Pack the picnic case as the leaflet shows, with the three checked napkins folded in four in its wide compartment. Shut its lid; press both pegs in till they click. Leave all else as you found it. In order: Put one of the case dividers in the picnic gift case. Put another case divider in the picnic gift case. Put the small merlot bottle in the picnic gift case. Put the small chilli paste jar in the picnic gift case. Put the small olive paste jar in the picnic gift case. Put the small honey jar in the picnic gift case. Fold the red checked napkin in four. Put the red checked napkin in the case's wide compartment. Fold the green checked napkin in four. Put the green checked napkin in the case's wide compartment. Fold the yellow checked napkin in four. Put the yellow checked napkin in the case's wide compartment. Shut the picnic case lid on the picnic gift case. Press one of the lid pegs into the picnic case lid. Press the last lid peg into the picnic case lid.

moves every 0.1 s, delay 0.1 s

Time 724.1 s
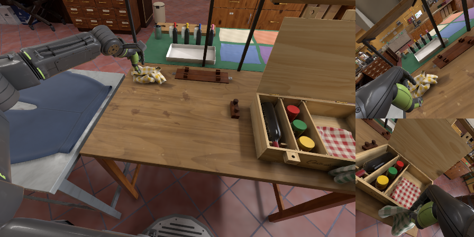C550 R640589301499600493518507598000t516529624i518543623m507545563r490543556l478542551e629560208 L458594404509598520479521404022t515478625i515428625m507456575r491459566l479460559e401548310 E508550

R502507514498500501500
R502507514498500501500
R502507515498500500500
R502507515498500500500
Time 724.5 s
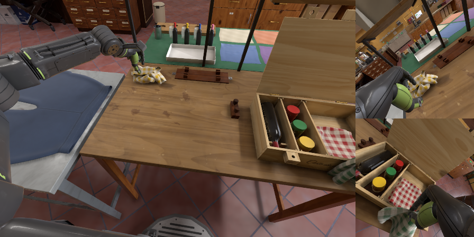C550 R641593308498599490518511598000t516529624i518543623m507545563r490543556l478542551e631555215 L458594404509598520479521404022t515478625i515428625m507456575r491459566l479460559e401548310 E508550

R502506515498500500500
R502507515498500500500
R502507515
R502506515499500500500
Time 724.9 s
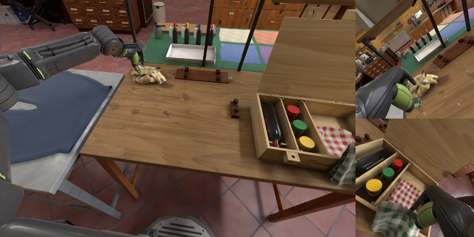C550 R643596315497599486518514597000t516529624i518543623m507545563r490543556l478542551e633551222 L458594404509598520479521404022t515478625i515428625m507456575r491459566l479460559e401548310 E508550

R502505515
R502505515
R501506515499500500500
R501506515
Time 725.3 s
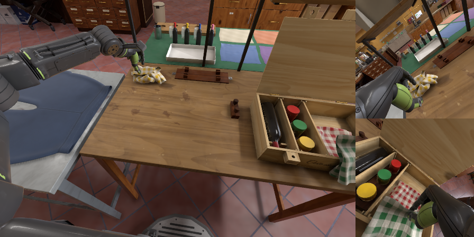C550 R644599322497599485518516597000t516529624i518543623m507545563r490543556l478542551e633549230 L458594404509598520479521404022t515478625i515428625m507456575r491459566l479460559e401548310 E508550

R502506515
R502506515e498492519
R502506514
R502506514
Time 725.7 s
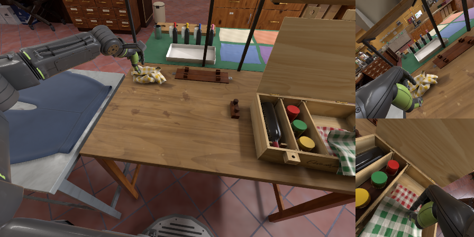C550 R645603329497599483517517597000t516529624i518543623m507545563r490543556l478542551e632546238 L458594404509598520479521404022t515478625i515428625m507456575r491459566l479460559e400548310 E508550

R502508514
R502507514501500499500
R502506512
R502505510
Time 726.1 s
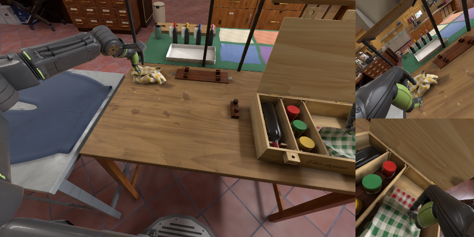C550 R646607335497599484518516597000t516529624i518543623m507545563r490543556l478542551e631545245 L458594403509598520479521404022t515478625i515428625m507456575r491459566l479460559e400548310 E508550

R501503507
R500502504501500500500
R500500502
hold
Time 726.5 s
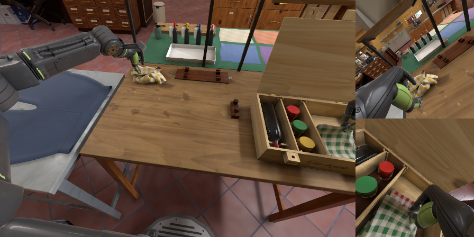C550 R647609339497599485518516597000t516529624i518543623m507545563r490543556l478542551e630545249 L458594403509598520479521404022t515478625i515428625m507456575r491459566l479460559e400548310 E508550

hold
hold
R499500500
R499501502501500500500
R500503504502500499500
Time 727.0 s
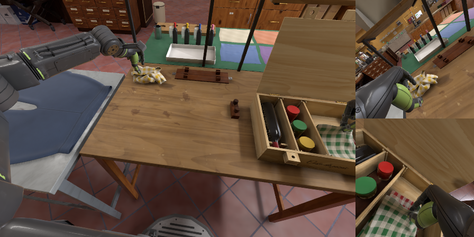C550 R647610340497599485518515597000t516529624i518543623m507545563r490543556l478542551e630545250 L458594403509598520479521404022t515478625i515428625m507456575r491459566l479460559e400548310 E508550

R501505505502500499500
R501506506502500500500
R501506506503500500500
R501506505503500499500
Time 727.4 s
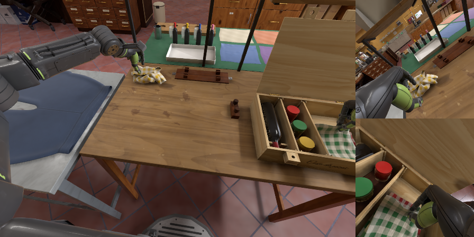C550 R648613343497599488518512598000t516529624i518543623m507545563r490543556l478542551e630546251 L458594403509598520479521404022t515478625i515428625m507456575r491459566l479460559e400548310 E508550

R500506505503500499500
R500506505503500499500
R500506505504500499500
R500505504
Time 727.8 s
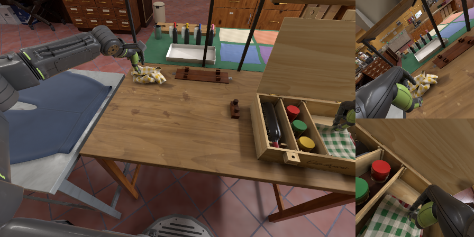C550 R649616345499600493518507598000t516529624i518543623m507545563r490543556l478542551e629548253 L458594403509598520479521404022t515478625i515428625m507456575r491459566l479460559e400548310 E508550

R499502502502500500500
hold
hold
hold
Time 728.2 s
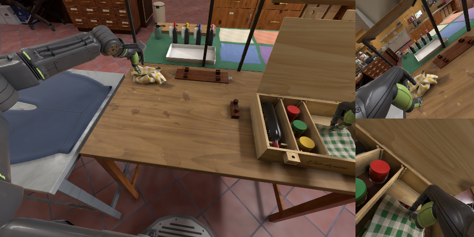C550 R649617346499600495518505598000t516529624i518543623m507545563r490543556l478542551e629549253 L458594403509598520479521404022t515478625i515428625m507456575r491459566l479460559e400548310 E508550

Rt500517495i502488494m500500501r499500501
Rt500510497i500501499m500499505r499500503l501498502
Rt499502500i498516502m500498508r500498508l500499504
Rt499499501i497523503m500500506r500499506l500498505
Rt499496501i497521501m500500506r500499503
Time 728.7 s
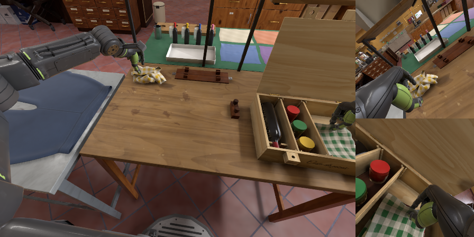C550 R649617346499600495518505598000t516532623i517552624m507543569r490541561l478540554e629549253 L458594403509598520479521404022t515478625i515428625m507456575r491459566l479460559e400548310 E508550

Ri498510501m500500502r500500502l500500502
Ri500501500m499500502r500500502l501500502
R499499499m499500502r500500502
Rr500500502l501500502
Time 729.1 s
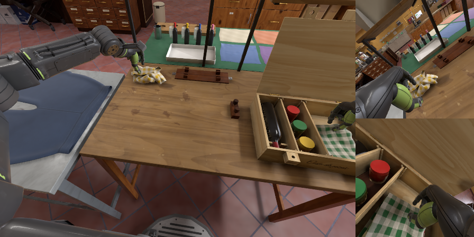C550 R649617346499600495518505598012t515528624i515566626m506543572r490541564l478539557e629549253 L458594403509598520479521404022t515478625i515428625m507456575r491459566l479460559e400548310 E508550

Rr500499501l500500502
Rr500499501
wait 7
R500494501
R500490502501500499500
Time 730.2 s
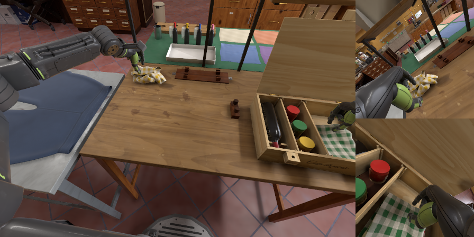C550 R649617346499600495518505598012t515528624i516566626m506543574r490540566l478539560e629549253 L458594403509598520479521404022t515478625i515428625m507456575r491459566l479460559e400548310 E508550

R499483502502500499500
R499479501502500500500
R498476500502500500500
R497477499502500499500e501493495
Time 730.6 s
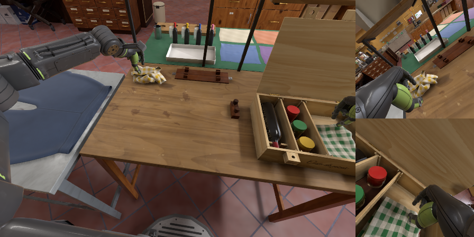C550 R649610348499600498518503598012t515528624i516566626m506543574r490540566l478539560e630548252 L458594403509598520479521404022t515478625i515428625m507456575r491459566l479460559e400548310 E508550

R496477499503500499500e501491494
R495476498
R494477496502500500500
R493478495502500500500
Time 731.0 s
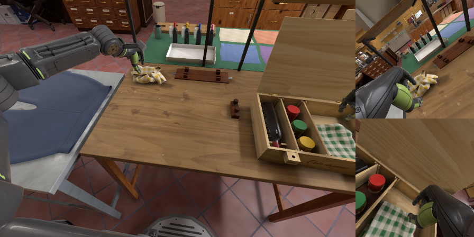C550 R648600347500600501518499598012t515528624i516566626m506543574r490540566l478539560e630544249 L458593403509598520479521404022t515478625i515428625m507456575r491459566l479460559e400548310 E508550

R491479493502500500500
R490479493
R489480492501500499500
R488482491502500499500
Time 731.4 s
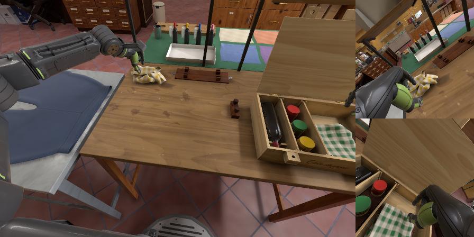C550 R644592345501600504518496598012t515528624i516566626m506543574r490540566l478539560e631543244 L458593403509598520479521404022t515478625i515428625m507456575r491459566l479460559e400548310 E508550

R491487492
R494491495
hold
hold
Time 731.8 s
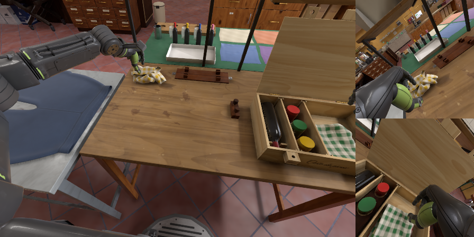C550 R641587342501600505518495598012t515528624i516566626m506543574r490540566l478539560e632543240 L458593404509598520479521404022t515478625i515428625m507456575r491459566l479460559e400548310 E508550

hold
R491497499500500502500 L501500498502500501500t500494500i500505500
R483495499500499504500 L504502498503499501500
R473493499501499507500 L507504498504498502500t500494500i500505500
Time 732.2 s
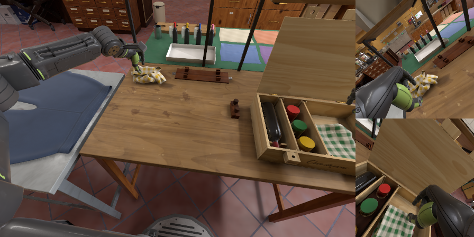C550 R639587342499600505518495598012t515528624i516566626m506543574r490540566l478539560e632543239 L458594403508597521479523405018t515476625i515430625m507456575r491459566l479460559e400548310 E508550

R466492499501499509500 L509506498506498503500t500499500
R462492499501499510500 L510507498507499503500t500495499i501505499m500500499
R461492500500499511500 L510508498508498503500t500498500i500503500m499500500
R461493500500499511500e499495503 L511509499508498503500t500495499i500505499m500500499r500500499
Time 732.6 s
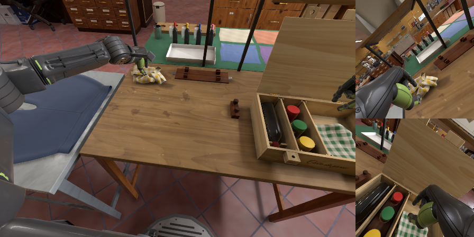C550 R624584342485599506517496599012t515528624i516566626m506543574r490540566l478539560e632544239 L463597403504595530481530407010t515471624i515435625m507456574r491459566l479460559e402550311 E508550

R461493501501499511500 L512510500508498503500t500501500i500499500m499500500r499500500
R461493502501499511500 L511510501508498503500i500499500
R461495502500499510500 L510510500508498503500i500499501m500500501r500500501
R462497503501499510500 L510511501507498503500
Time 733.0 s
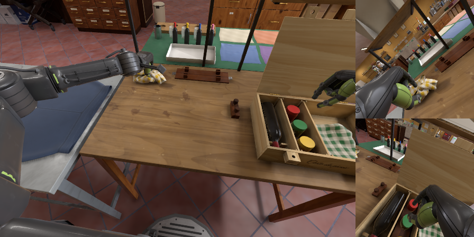C550 R606581343469595506515499599012t515528624i516566626m506543574r490540566l478539560e632542240 L468601404498591541482540410010t515470624i516436625m506456574r490460566l479460559e405555313 E508550

R462498504501499511500 L510511501507498503500
R461499504501499511500 L509511502508498503500
R461499504502499511500 L508512502508498503500
R461499505502500511500e498497510 L508513503508498504500
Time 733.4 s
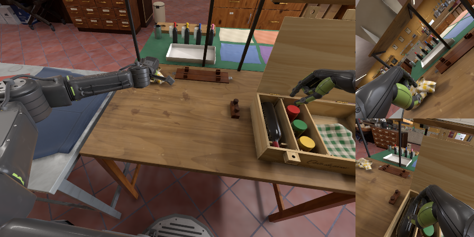C550 R589581344454589506514500599012t515528624i516566626m506543574r490540566l478539560e631542243 L472606405492586551482549415010t515471624i516436626m506457575r490460566l479460559e409561314 E508550

R461499505502500511500e497495512 L509514503508499504500
R461499505502500511500 L509516504507500504500
R461500505502500511500 L509518505507500505500e518513504
R461500505502500511500 L508517507507499505500
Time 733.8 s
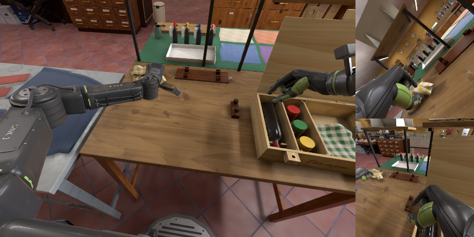C550 R572581347440580508514500599012t515528624i516566626m506543574r490540566l478539560e630541248 L476613408487579560480557420010t515471624i516436626m506457575r490460566l479460559e415568316 E508550

R461500505502500511500 L508517508507499504500
R461500504502501511500 L506514510506500504500
R462499504502501510500 L504510512505500504500
R461500505502500510500e492497521 L501506514
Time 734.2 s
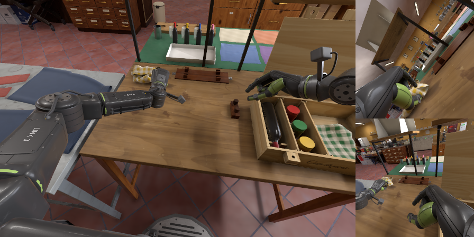C550 R554581349428569511514500599012t515528624i516566626m506543574r490540566l478539560e628541255 L479620412481572567476563426010t515471624i516436626m506457575r490460566l479460559e423574317 E508550

R463500505502500510500e490499523 L499503513
R471500503501500508500e492501518 L498500511501500500500
R481499501501500506500 L499499507
R492499500 L499499503
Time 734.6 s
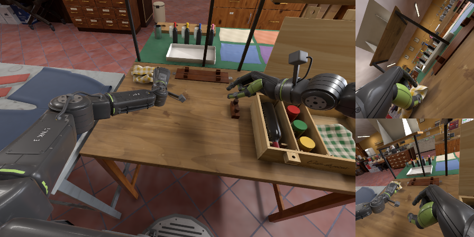C550 R541581351420559511514500599012t515528624i516566626m506543574r490540566l478539560e625540263 L479622418480570568475564427010t515471624i516436626m506457575r490460566l479460559e429575318 E508550

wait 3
R499499499
hold
hold
L498499500
hold
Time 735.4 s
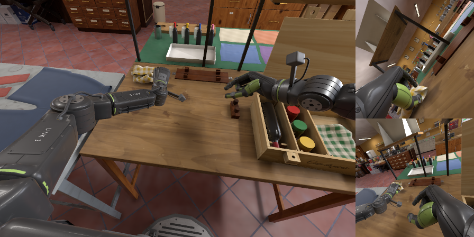C550 R539581351419557512514499599012t515528624i516566626m506543574r490540566l478539560e624541264 L479622419480570569475564427010t515471624i516436626m506457575r490460566l479460559e430576318 E508550

L499499499
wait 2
L499499499
L499500500
L499502502
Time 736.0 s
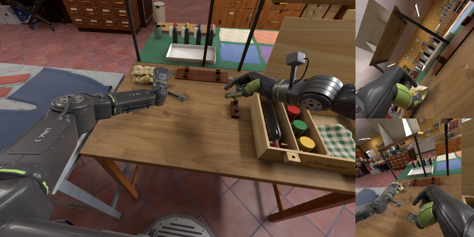C550 R539581351419557512514499599012t515528624i516566626m506543574r490540566l478539560e624542264 L479622419480570569475564427010t515471624i516436626m506457575r490460566l479460559e430576318 E508550

L500503503
L499503503
L499502503
L500502503
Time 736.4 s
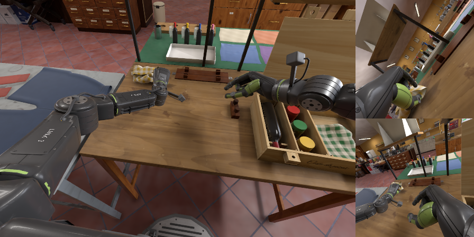C550 R539581351419557512514499599012t515528624i516566626m506543574r490540566l478539560e624541264 L479624421480570568475564427010t515471624i516436626m506457575r490460566l479460559e432577318 E508550

L500501503
L500500504
L499499505
L500500505
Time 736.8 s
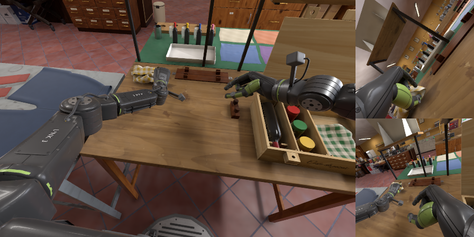C550 R539581351419557512514499599012t515528624i516566626m506543574r490540566l478539560e624541264 L479625423480570569475564427010t515471624i516436626m506457575r490460566l479460559e434577318 E508550

L500499505
L500499504
L500499504
L500499504
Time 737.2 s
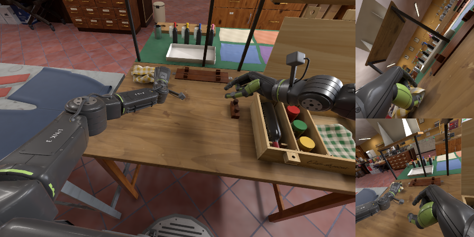C550 R539581351419557512514499599012t515528624i516566626m506543574r490540566l478539560e624541264 L480625425480570569475564427010t515471624i516436626m506457575r490460566l479460559e438578318 E508550

L499498503
L499498501
L499498500
hold
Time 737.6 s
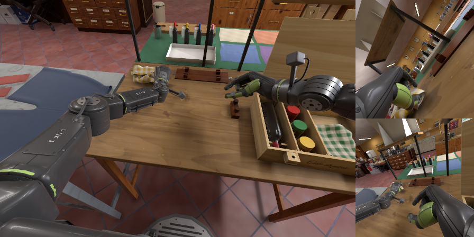C550 R539581351419557512514499599012t515528624i516566626m506543574r490540566l478539560e624541264 L480625427480570569475564427010t515471624i516436626m506457575r490460566l479460559e440578319 E508550

hold
Lt500495500i500506500
hold
Li501506500
L499499499t500496500i501506500
Lt500496500i501506500
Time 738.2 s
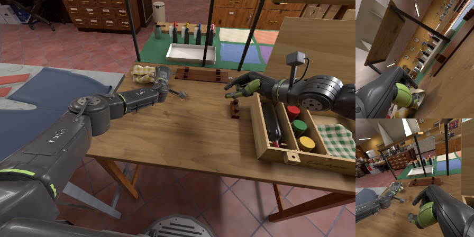C550 R539581351419557512514499599012t515528624i516566626m506543574r490540566l478539560e624542264 L480625427480570569475564427003t515466624i516442626m506456575r490460566l479460559e440578319 E508550

Li501506499
Lt500496500i501507499
Lt500496500
Lt499495500
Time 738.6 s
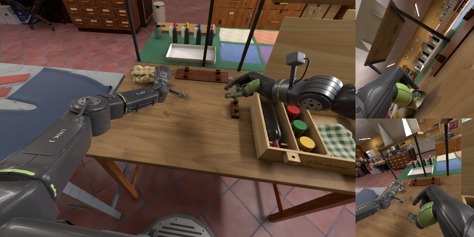C550 R539581351419557512514499599012t515528624i516566626m506543574r490540566l478539560e624542264 L480625427480570569475564427000t515463625i517448626m506456575r490460566l479460559e440578319 E508550

Lt499494500i500505499
Lt500493499
Lt500492499
Lt501491497i501507498m500500499r500500499
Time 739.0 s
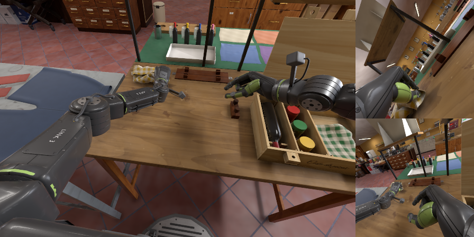C550 R539581351419557512514499599012t515528624i516566626m506543574r490540566l478539560e624541264 L480625427480570569475564427000t515462626i516447626m506456575r490460566l479460559e440578319 E508550

Lt501485494i502513495m500500497r500500497l500500498
Lt502480492i503519492
Lm500500497r500500497l501500497
Lm500500497r500500497
Lm500500497l501500498
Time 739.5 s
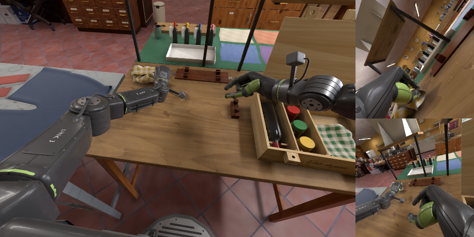C550 R539581351419557512514499599012t515528624i516566626m506543574r490540566l478539560e624541264 L480625427480570569475564427000t516461625i520448626m506456571r490460563l479460557e440578319 E508550

Lm500500497r500500497l500500498
Lm500500497l500500498
Lm500500497r500500497l500500498
Lm500500497l500499498
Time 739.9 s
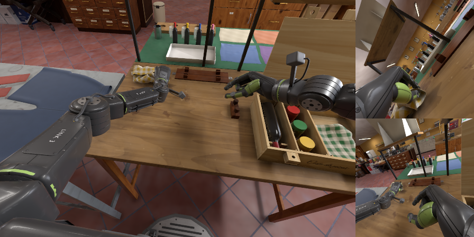C550 R539581351419557512514499599012t515528624i516566626m506543574r490540566l478539560e624541264 L480625427480570569475564427000t515460625i521449626m506456567r491460560l479460554e440578319 E508550

Lm500500497r499499498l500499498
Lr499499498
Lm500499498l500499499
Lr500499499l500499499
hold
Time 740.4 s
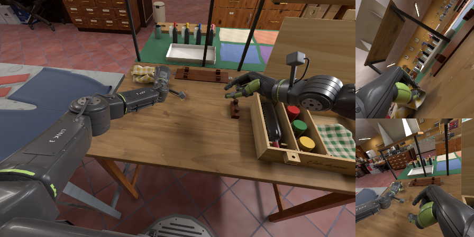C550 R539581351419557512514499599012t515528624i516566626m506543574r490540566l478539560e624541264 L480625427480570569475564427000t514460625i521449626m506455563r490459557l478459552e440578319 E508550

Lr500498499
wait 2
L499496498
L499492498
L499488497
L499486496e493490503
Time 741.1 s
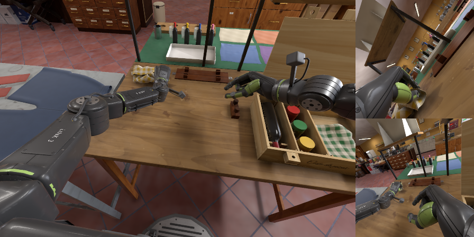C550 R539581351419557512514499599012t515528624i516566626m506543574r490540566l478539560e624542264 L480624427480570569475564427000t514460625i521449626m506455563r490457556l478458551e439577319 E508550

L498484495
L498484495500500499500
L498485495498500498500
L499484494497500497500
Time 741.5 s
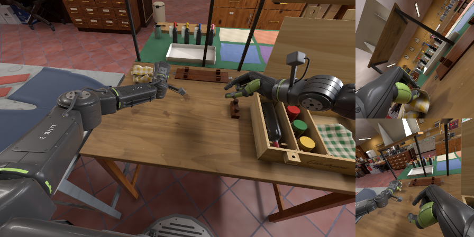C550 R539581351419557512514499599012t515528624i516566626m506543574r490540566l478539560e624541264 L479618425480570569476564427000t514460625i521449626m506455563r490457556l478458551e434573320 E508550

L499485493496500496500
L500485493495500496500
L499485492495500496500
L500486491495500496500
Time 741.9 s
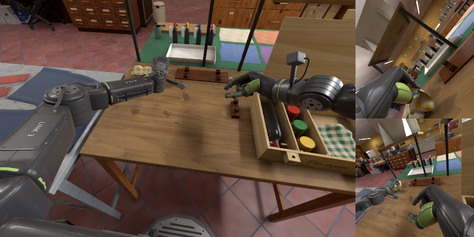C550 R539581351419557512514499599012t515528624i516566626m506543574r490540566l478539560e624541264 L480612422484575564479561424000t514460625i521449626m506455563r490457556l478458551e429569320 E508550

L500486491496500496500
L501488491496500496500
L500490493497500497500
L500494495498500498500e497493500
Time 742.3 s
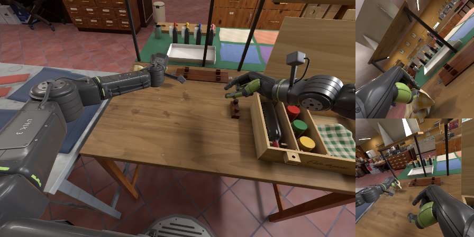C550 R539581351419557512514499599012t515528624i516566626m506543574r490540566l478539560e624541264 L480606419489580559483557420000t514460625i521449626m506455563r490457556l478458551e425565320 E508550

L499497497
hold
hold
hold
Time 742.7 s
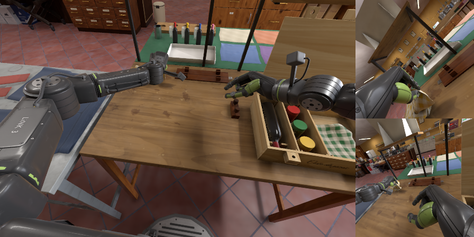C550 R539581351419557512514500599012t515528624i516566626m506543574r490540566l478539560e624541264 L480605418490581558483556419000t514460625i521449626m506455563r490457556l478458551e424563320 E508550

hold
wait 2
L500492496498501498500
L500485493496501496500
L500477490495501494500
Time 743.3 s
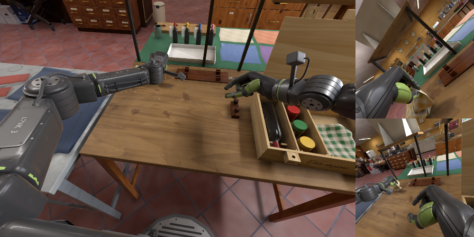C550 R539581351419557512514499599012t515528624i516566626m506543574r490540566l478539560e624541264 L480604417491582557484555418000t514460625i521449626m506455563r490457556l478458551e423562319 E508550

L500473487493501492500
L500469485491502490500
L500467483491502490500e485478496
L501466482491502490500
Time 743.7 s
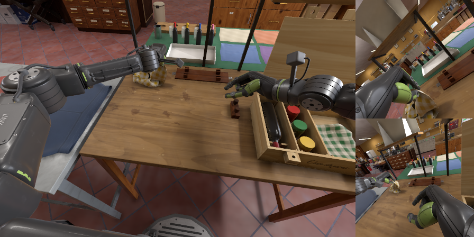C550 R539581351419557512514499599012t515528624i516566626m506543574r490540566l478539560e624541264 L481593412502588548488548413000t514460625i521449626m506455563r490457556l478458551e417556318 E508550

L501466482490502489500
L500465482490502489500
L500466482491502490500
L501467481492502491500
